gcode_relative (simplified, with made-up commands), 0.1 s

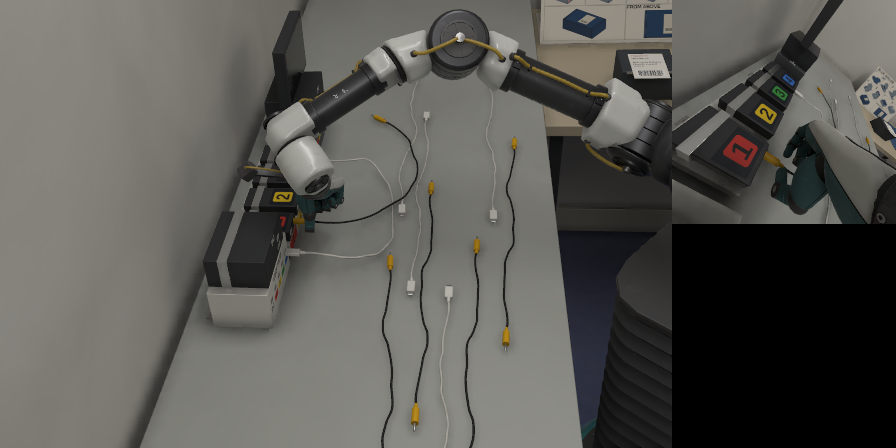R 413 -608 890, 2 -3 -100, -77 -64 1, 7, tips 18 31 107, 18 63 108, 7 44 74, -10 41 65, -21 39 59. Base. Camera 1133 349 1815, -49 -61 -62, -73 67 -8

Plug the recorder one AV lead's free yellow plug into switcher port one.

G91 G1 X-1.7 Y2.0 Z7.1 A0.0 B0.0 C0.0 S6.1
